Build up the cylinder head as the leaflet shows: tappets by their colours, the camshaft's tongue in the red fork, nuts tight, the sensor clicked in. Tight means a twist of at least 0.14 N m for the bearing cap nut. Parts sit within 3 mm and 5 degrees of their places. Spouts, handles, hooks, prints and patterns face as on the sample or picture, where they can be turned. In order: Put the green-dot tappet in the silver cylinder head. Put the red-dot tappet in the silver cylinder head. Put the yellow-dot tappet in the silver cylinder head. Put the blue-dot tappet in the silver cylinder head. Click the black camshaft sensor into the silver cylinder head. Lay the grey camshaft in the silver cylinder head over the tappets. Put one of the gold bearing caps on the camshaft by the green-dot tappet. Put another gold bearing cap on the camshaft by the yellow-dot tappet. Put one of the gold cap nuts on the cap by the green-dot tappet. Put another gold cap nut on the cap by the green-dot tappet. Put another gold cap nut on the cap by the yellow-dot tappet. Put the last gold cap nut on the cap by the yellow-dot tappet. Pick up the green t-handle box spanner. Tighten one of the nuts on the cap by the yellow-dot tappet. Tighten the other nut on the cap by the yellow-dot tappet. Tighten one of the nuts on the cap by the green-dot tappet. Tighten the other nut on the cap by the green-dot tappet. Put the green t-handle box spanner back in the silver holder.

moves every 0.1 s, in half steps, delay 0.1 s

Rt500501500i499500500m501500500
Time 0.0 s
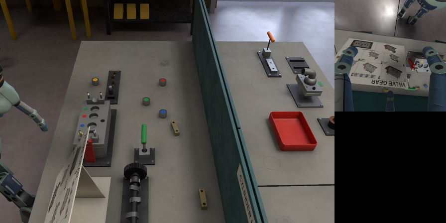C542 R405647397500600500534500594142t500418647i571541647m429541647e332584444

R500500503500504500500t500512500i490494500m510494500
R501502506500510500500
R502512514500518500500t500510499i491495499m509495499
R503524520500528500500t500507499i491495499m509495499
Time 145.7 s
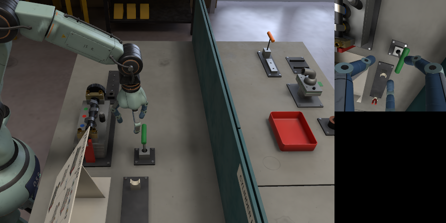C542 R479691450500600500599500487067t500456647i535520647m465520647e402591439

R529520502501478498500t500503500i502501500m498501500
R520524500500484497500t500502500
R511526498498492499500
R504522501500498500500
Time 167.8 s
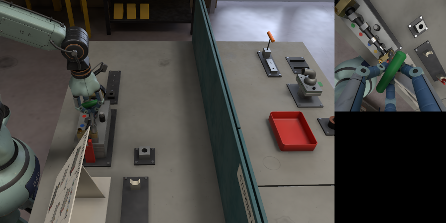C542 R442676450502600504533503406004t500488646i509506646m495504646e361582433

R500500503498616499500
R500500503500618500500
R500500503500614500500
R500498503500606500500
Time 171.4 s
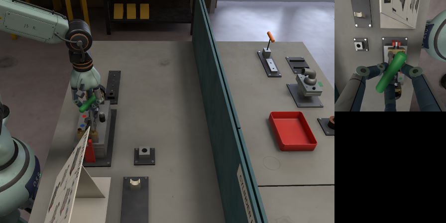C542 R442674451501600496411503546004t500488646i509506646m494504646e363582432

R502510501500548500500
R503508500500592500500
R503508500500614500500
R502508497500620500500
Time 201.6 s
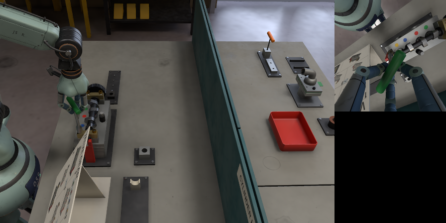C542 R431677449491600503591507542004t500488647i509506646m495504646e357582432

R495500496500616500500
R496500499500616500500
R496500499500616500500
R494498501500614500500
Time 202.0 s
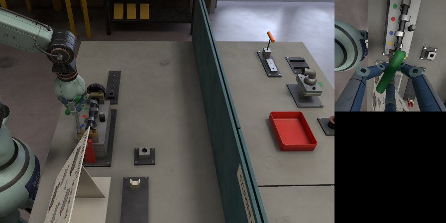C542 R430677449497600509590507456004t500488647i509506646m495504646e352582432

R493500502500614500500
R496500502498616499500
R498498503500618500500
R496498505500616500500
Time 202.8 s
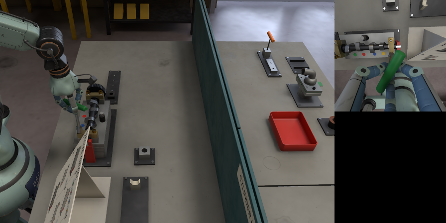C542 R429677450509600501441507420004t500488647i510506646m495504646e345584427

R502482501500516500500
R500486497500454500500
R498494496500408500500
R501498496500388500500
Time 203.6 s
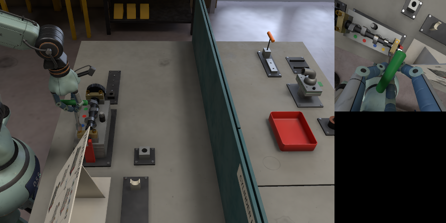C542 R429674449506600507508507400004t500488647i509506646m495504646e345584430

R504498498500382500500
R507498498500382500500
R506500499499382502500
R506500502500382500500
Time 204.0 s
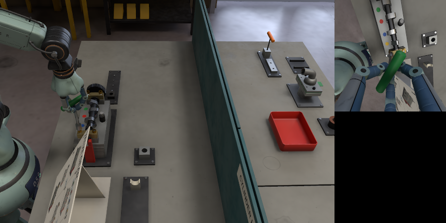C542 R430674449499600509582506443004t500488647i509506646m495504646e350583432

R505500504500384500500t501514492i490488492m504496497
R503500502500384500500
R502500504500384500500
R502498504500384500500
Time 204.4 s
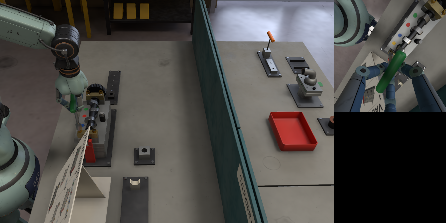C542 R430674449492600505596506528004t500488647i509506646m495504646e356582432

R501498506499382502500
R501500506499382502500
R499500504502384501500
R498500503502384501500
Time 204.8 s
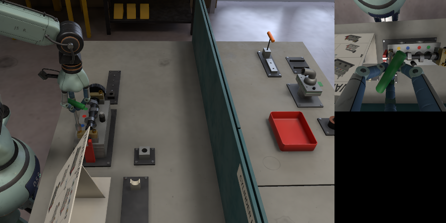C542 R431674450491600496540507592004t500488646i509506646m494504646e358582431

R496498505500384500500
R495498504500384500500
R496498502500382500500
R494500501500384500500
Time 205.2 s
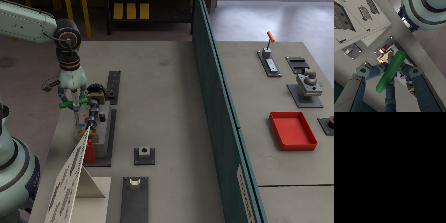C542 R430674451497600491454507589004t500488646i509506646m494504646e356582429

R494500501500390500500
R497498500500434500500
R498498499500476500500
hold
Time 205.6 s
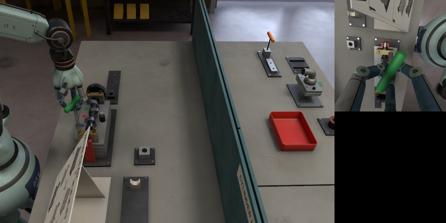C542 R429674451504600491407507536004t500488646i509506646m494504646e351583427

hold
R502506501500502500500
R502512501500510500500
R504510501500550500500
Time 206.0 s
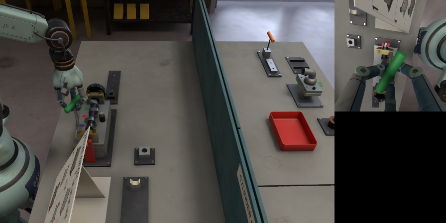C542 R430675451504600491406507534004t500488646i509506646m494504646e351583427

R504506501500594500500
R504504501500614500500
R504504498500616500500
R502502497500616500500
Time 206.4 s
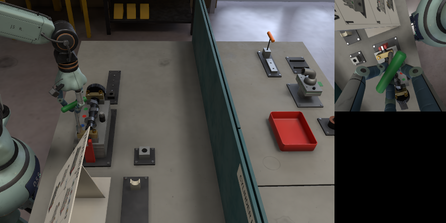C542 R430676451499600491441507580004t500488646i509506646m494504646e356582429

R502500497500616500500
R502500497500616500500
R501500496500616500500
R501500496500616500500
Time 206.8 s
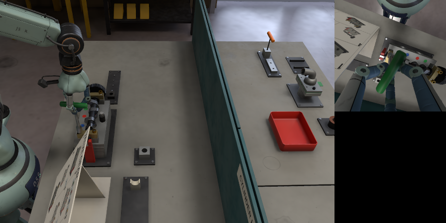C542 R431677450492600495525507597004t500488646i509506646m494504646e359582431

R499500494500618500500
R498500496500616500500
R498500496498618499500
R497500498500616500500
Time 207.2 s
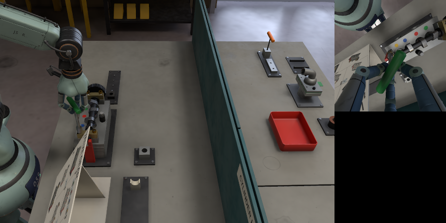C542 R431677450491600504590507543004t500488646i509506646m494504646e358582432

R497500498500616500500
R496500499500616500500
R496500499500616500500
R496498499500616500500
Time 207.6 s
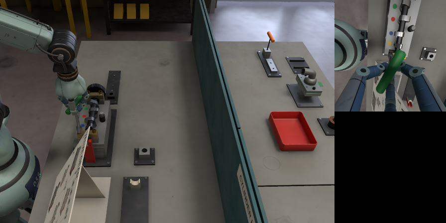C542 R430677449497600509590507457004t500488646i509506646m495504646e353582432

R494500501500618500500
R495500504500616500500
R496498505500616500500
R498498503500618500500
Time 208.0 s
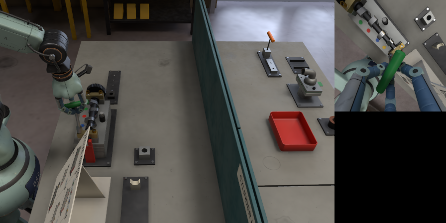C542 R429677450505600508525507403004t500488646i509506646m494504646e347583430

R499500504498616499500
R499500504500616500500
R499498504500608500500
R500490503500570500500
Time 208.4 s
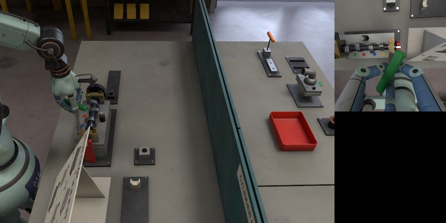C542 R429677450509600501441507419004t500488646i509506646m494504646e346584427

R502482501500516500500
R500484497500454500500
R498494496500408500500
R501500496500388500500
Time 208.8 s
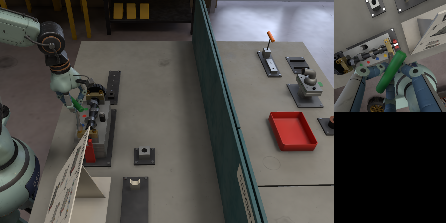C542 R429674450509600500430506429004t500488646i509506646m494504646e345584427

R501500496500382500500
R502498497500384500500
R502498497500386500500
R505500496500384500500
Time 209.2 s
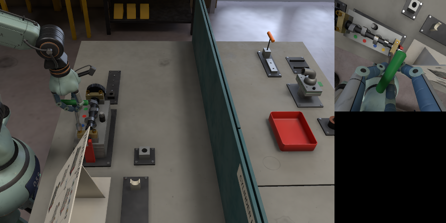C542 R429674450506600507508506401004t500488646i509506646m494504646e345583429

R504500498500384500500
R506500499500382500500
R504500501499382502500
R504500501499384502500
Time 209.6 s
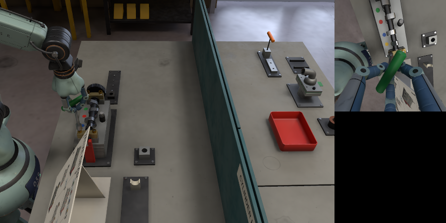C542 R430674449499600509582506443004t500488646i509506646m494504646e350583432

R503500502500384500500
R503498502502384501500
R502500504502384501500
R502500504500382500500
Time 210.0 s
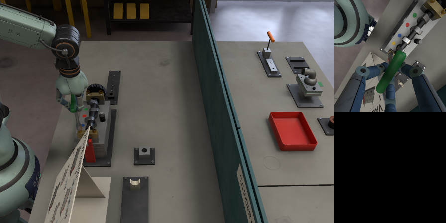C542 R431674450492600505596507526004t500488646i509506646m494504646e356582432

R501498506500384500500
R499498504500382500500
R499500504500384500500
R498500503500384500500
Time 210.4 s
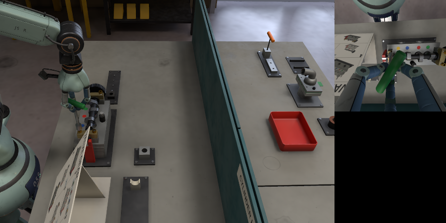C542 R431674450491600497540507592004t500488646i509506646m494504646e358582431

R498500503500384500500
R496498502500382500500
R496498502500384500500
R494498501500384500500
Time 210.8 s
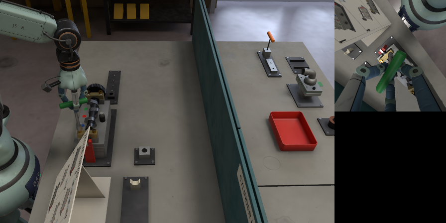C542 R430675451497600491454507589004t500488646i509506646m494504646e356582429

R496500499500392500500
R497498500500434500500
R500498500500476500500
hold
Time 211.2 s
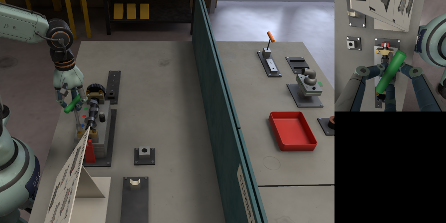C542 R430674451504600491407507536004t500488646i509506646m494504646e352583427

R500500500
hold
R498502499
R500504497
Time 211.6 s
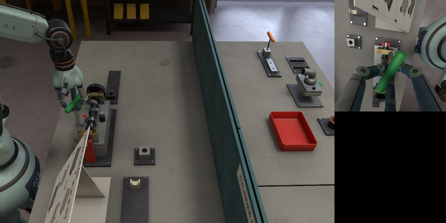C542 R430675451504600491406507535004t500488646i509506646m494504646e351583427

R500506497
R500508500500508500500
R500508500500550500500
R502506501500592500500
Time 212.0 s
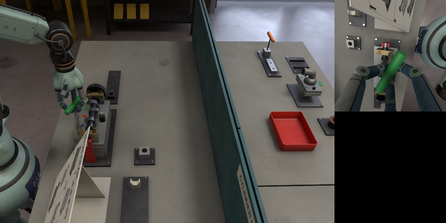C542 R430676451504600491409507541004t500488646i509506646m494504646e352583427

R504504501500612500500
R506502499500616500500
R501502498500616500500
R501502498500616500500
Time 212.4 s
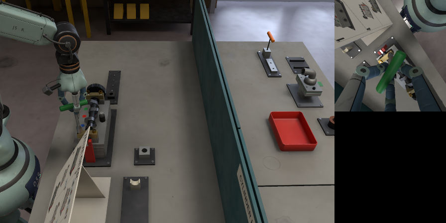C542 R430677451496600492470507595004t500488646i509506646m494504646e357582429

R502500497500618500500
R502500497500616500500
R502500497500616500500
R500500497500616500500
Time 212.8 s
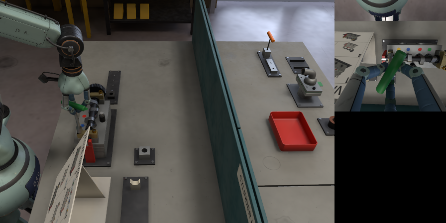C542 R431677450491600498554507584004t500488646i509506646m494504646e359582431

R500500497500616500500
R498500496500616500500
R497500498500616500500
R497500498501614498500
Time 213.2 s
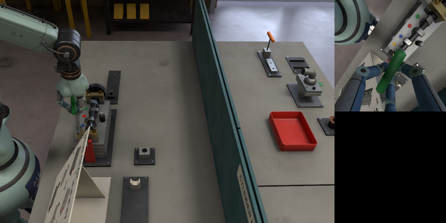C542 R430677450492600506599507510004t500488646i509506646m494504646e357582432

R498500499501616498500
R497500498500618500500
R497500500500616500500
R497500500500614500500
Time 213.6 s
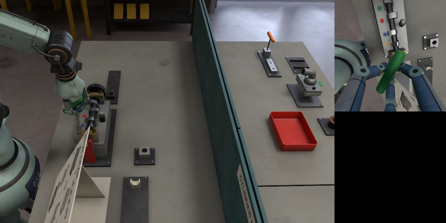C542 R430677449500600510571507430004t500488646i509506646m494504646e351583432

R496498502500616500500
R496500502500618500500
R496500502500616500500
R499498502500616500500
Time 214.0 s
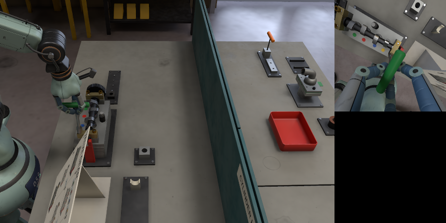C542 R430677450507600506492507401004t500488646i509506646m494504646e347583430

R499498504500618500500
R499498504500608500500
R499490502500570500500
R500482500500518500500
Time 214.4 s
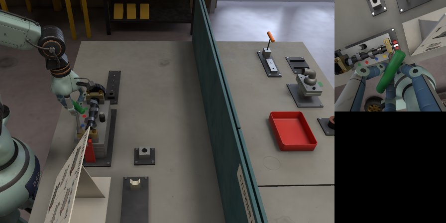C542 R429677450509600499423507437004t500488646i509506646m494504646e346583427

R501484498500456500500
R500494497500408500500
R501500496500386500500
R502500497500382500500
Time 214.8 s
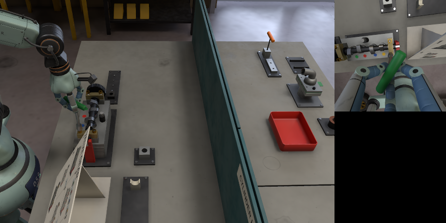C542 R429675450509600503455507411004t500488646i509506646m494504646e345584428

R504498498500384500500
R502500497500384500500
R503500500500382500500
R504500501500380500500
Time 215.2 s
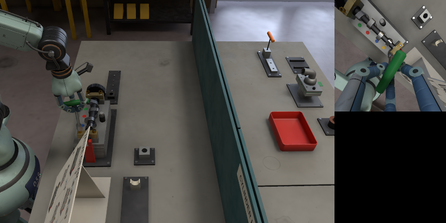C542 R430675449504600509540507408004t500488646i509506646m494504646e347583430

R503500500500384500500
R503500500499384502500
R503498502500382500500
R503500502500382500500
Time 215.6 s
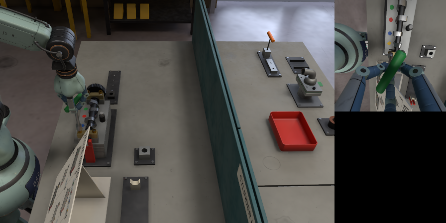C542 R430675450496600508596506473004t500488646i509506646m494504646e352582432

R503498502500384500500
R500500503499384502500
R500500503500384500500
R499498504502384501500t501514492m504497497
